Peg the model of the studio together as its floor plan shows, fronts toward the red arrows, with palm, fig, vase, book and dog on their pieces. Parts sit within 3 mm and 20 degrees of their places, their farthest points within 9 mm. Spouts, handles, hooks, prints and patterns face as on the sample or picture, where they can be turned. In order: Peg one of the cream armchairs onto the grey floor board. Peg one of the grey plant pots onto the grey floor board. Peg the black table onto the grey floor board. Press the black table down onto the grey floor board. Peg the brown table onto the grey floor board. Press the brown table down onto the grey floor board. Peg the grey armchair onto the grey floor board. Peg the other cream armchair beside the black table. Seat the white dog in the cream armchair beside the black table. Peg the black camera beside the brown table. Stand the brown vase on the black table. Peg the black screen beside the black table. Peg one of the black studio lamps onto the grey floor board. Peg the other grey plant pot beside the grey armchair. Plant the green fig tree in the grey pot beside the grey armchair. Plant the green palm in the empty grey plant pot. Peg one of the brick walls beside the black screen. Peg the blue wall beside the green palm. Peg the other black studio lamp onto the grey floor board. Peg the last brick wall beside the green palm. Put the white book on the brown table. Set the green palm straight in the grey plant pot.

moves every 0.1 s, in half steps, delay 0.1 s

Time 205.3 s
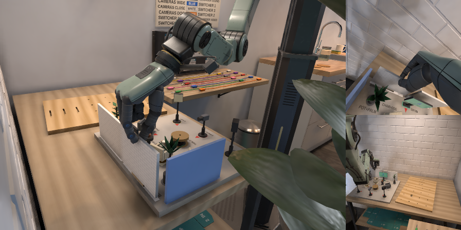C523 R485562367494600496414493449000t519546648i522567649m508554576r486551567e553522463

Rt502509497r500501500
R500502500500500500500
hold
R502500501
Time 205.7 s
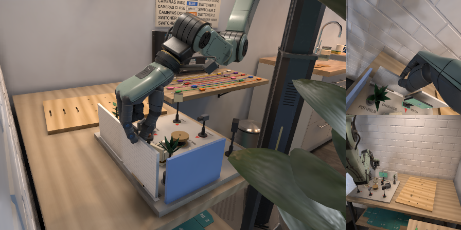C523 R485562367494600496415493448000t519546648i522567649m508554576r486552567e552522463

R502498501501502498500
R502496501
R502498501500502500500
R502502501
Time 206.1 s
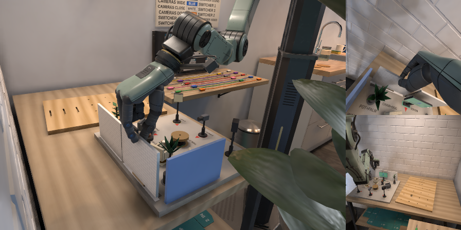C523 R486562367495600496414494449000t519546648i522567649m508554576r486552567e553522463

R500506500
R500508500
hold
hold
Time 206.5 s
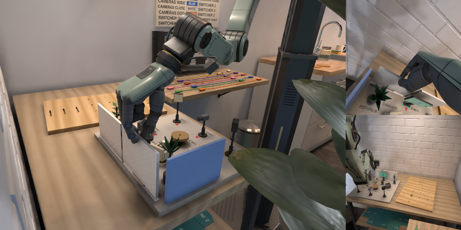C523 R486562367494600496414493449000t519547648i522567649m508554576r486552567e553522463

hold
R500498500
R500488500
R500488500
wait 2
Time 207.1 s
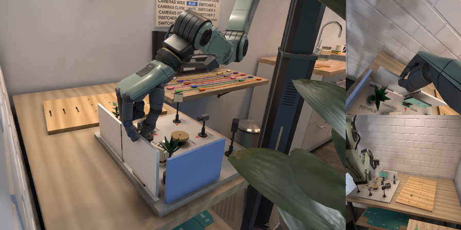C523 R486561367495600496414494449000t519546648i522567649m508554576r486552567e553521463

hold
hold
R498502499501500498500
R499504502
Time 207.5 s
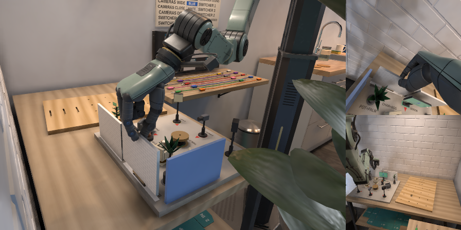C523 R486561367495600497414494449000t519546648i522567649m508554576r486552567e552521463

R499506502
R500506500
R500506500
R500508500
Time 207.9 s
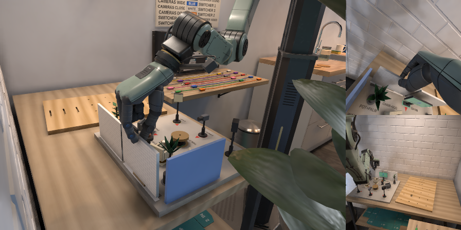C523 R485562367495600497414494449000t519546648i522567649m508554576r486552567e552521463

hold
hold
hold
R502508501t503514495i502487495
R502514501t503516494i502485494
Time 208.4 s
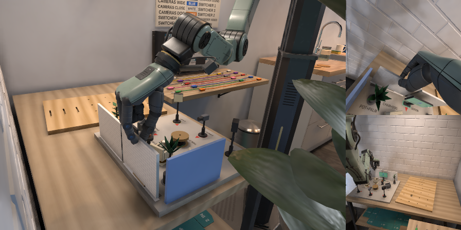C523 R485563367495600497414494449000t519546648i522567649m508554576r486552567e552521463

R501516503
R499516502
R499516502
R502514501
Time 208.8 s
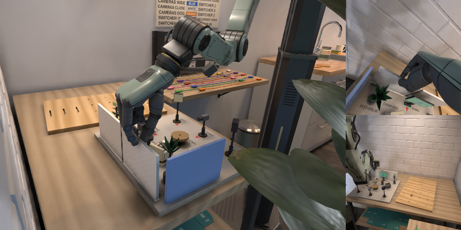C523 R485564367495600496414494449000t520547647i522567649m508554576r486552567e552521463

R502514501
R501514503
R501516503
hold
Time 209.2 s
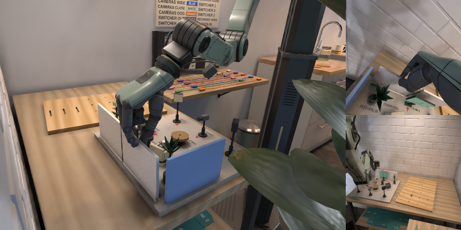C523 R485565367495600496414494449000t520547647i522567649m508554576r486552567e552521463

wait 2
R501514503t502508498i501492498
R501512503t500501500i500499500
R501510503t500499500i500501500
R501506503
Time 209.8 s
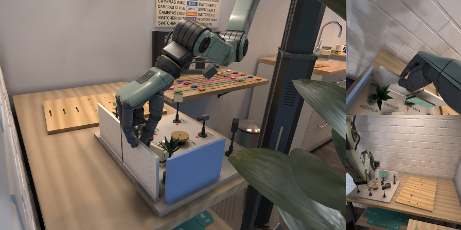C523 R486566367495600496414494449000t519546648i522569650m508554576r486552567e553522463

R499500502t500499499i500501499
Rt500499500
R500496500t500495500i499505500m500500501r500500501
Rt500488501i498511501m500500502r500498505
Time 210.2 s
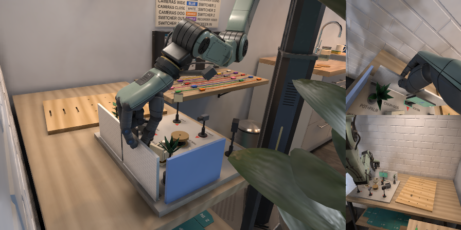C523 R485566367495600497414494449000t519544648i522570649m508554576r486552567e552522463

Rt500487501i498512501m500499509r500499506
Ri499507501m500499506r500499506
Rm500497506r500499506
R502498501m500498505r500499505
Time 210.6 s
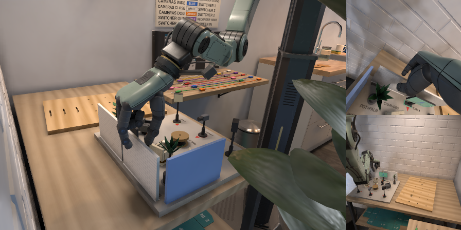C523 R485565367495600497414494449016t519532649i520582650m508552583r486550575e552522463

R502484501r500498505
R500468500
R498458499501500498500m500501502
R499460502502500497500
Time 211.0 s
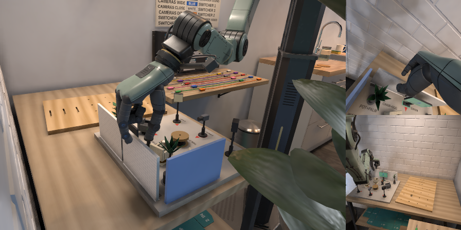C523 R486560367496600497414495449016t519531649i520581650m508550587r486548579e552521462

R498480499503500495500
R498502496504500493500m499501501
R497508498504500493500m499501501
R498504499
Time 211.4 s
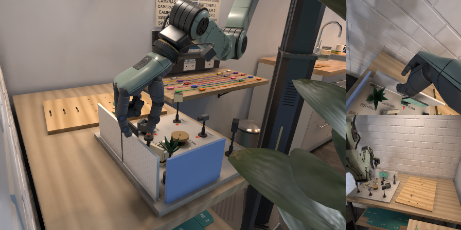C523 R485558367500600500414500449016t519531649i520581650m508552589r486548579e550518460

R500500500500500500500m500501501
hold
Ri500501500
Rt500495501i499507501
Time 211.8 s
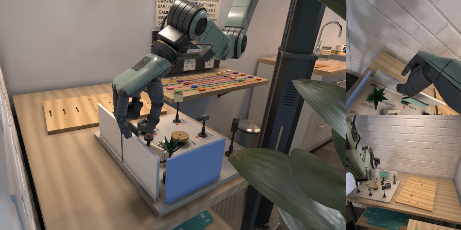C523 R485558367500600500414500449017t519531649i520582650m508552589r486548579e550518460

R500500500t500482502i499521502
Rt500470502i499532501
Rt501466499i500532498
Rt501472497i501524496
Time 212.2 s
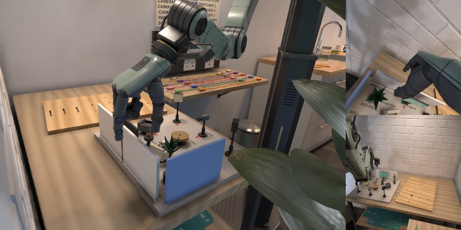C523 R485558367500600500414500449060t519503651i519613652m508552590r486548579e550518460

hold
Rt500492498i500506498
hold
hold
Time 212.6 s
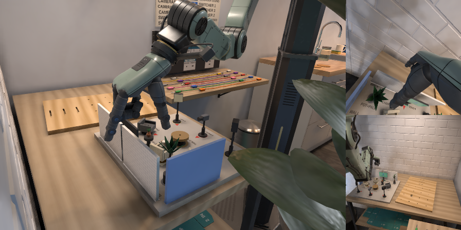C523 R485558367500600500414500449082t520487648i520625648m508552590r486548579e550518460

R497484508500498500500t500501501i500493502
R496472518500496500500t500505501i500490501
R491480541500490500500t500508501i500488501
R487496567500484500500t500511501i500489500
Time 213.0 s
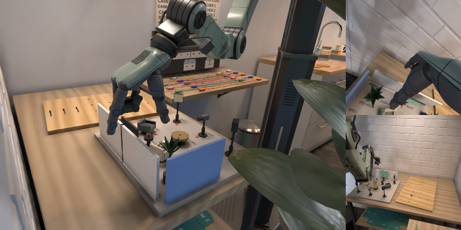C523 R484554371500600500416500446074t520490648i520615650m508552590r486548579e549520463

R483504588500478500500t500510500i500490500
R478506600500472500500t500507499i500489499
R476506603500468500500t500505499i500489493
R476506603500466500500t500507500i501489488
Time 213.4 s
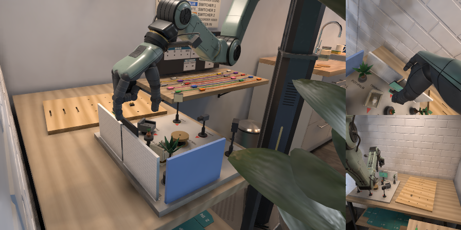C523 R480555392499600499428499430056t520502649i520600648m508552590r486548579e550529479

R477508601500466500500t500509499i502490483
R478508600501466498500t500510495i502491487
R480506596501464498500t500511488i501497492
R480504593500464500500t501511484i500497498
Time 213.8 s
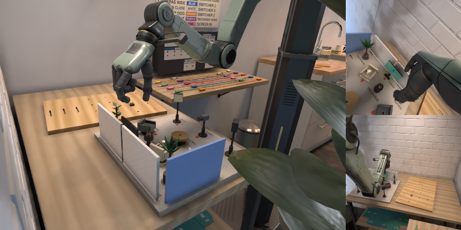C523 R475556413499600499449498414037t520514644i522588631m508552590r486548579e549534492

R478506592500464500500t502510485i501497500
R479506591501464498500t502509490
R479508591501466498500t500501501i501497499m500500499
R479506591501466498500t500498500i500499500m500501500
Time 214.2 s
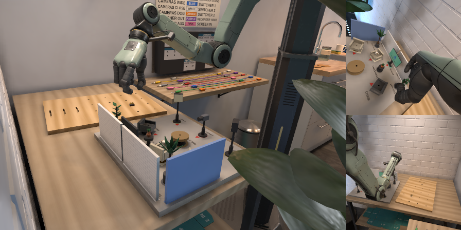C523 R471558433499600498474497403025t522525630i523585630m508552590r486548579e545534500

R479506591501464498500t500500499m500500501
R479506591501464498500t500503497m500500501
R478506592502466501500t500504498
R479506595501468503500t500502499i500499500
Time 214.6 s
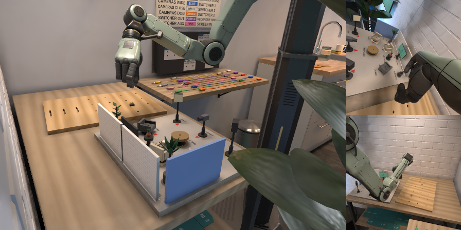C523 R466559456498600497504497400023t522526629i523585631m508553590r486548579e539533507

R479506598501468503500t501502500i499500500
R478508600500470504500t500501500
R477518601501476510500i500501500
R479532598503478511500
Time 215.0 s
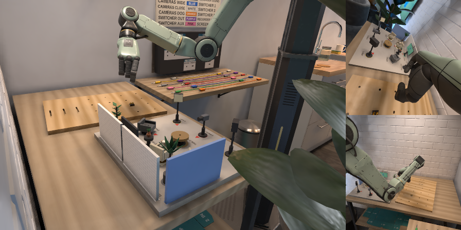C523 R461561475494600495523496403022t522528629i522585631m508553590r486548579e534531514

R483554584505476508500
R486572564506476501500
R489582540506476494500
R492580521506478490500
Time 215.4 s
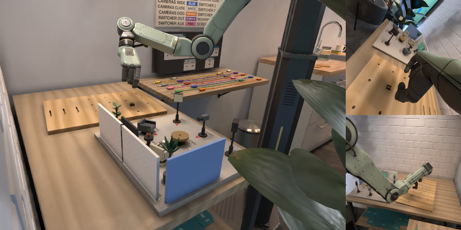C523 R458576490493600495540499409022t522528629i523585631m508553590r486548579e530529518

R495566509505484489500
R498548503502490489500
R499528502501496494500
R500512500
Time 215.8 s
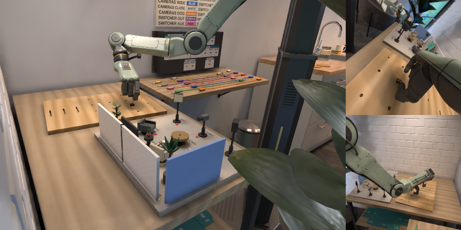C523 R458587491502600497548497412022t522528629i523585631m508553590r486548579e523524518

hold
hold
R498516499t500501500i500499500
R498532499t500504500i500496500
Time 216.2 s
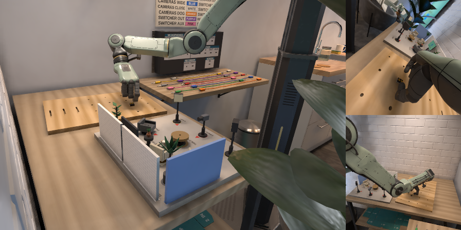C523 R458589491501600497548497412022t522528629i523585631m508553590r486548579e523524518

R500530500t500508500i501492500
R499522502t500510500i501490500
Rt500500499i500499499m500500499
R500502500t500501498i500498498m500500497r500500498
